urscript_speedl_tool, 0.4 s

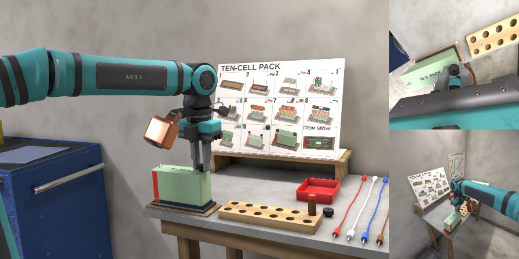R 0 288 1007, 0 100 0, 76 0 -64, 24. Base. Camera 412, -1 19 98, 100 7 0

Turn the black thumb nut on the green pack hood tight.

speedl(in_tool([0.000, 0.000, 0.000, 0.00, 0.00, 0.00]), a=5)
rq_move(165)
set_base([0.000, 0.000, 0.000])
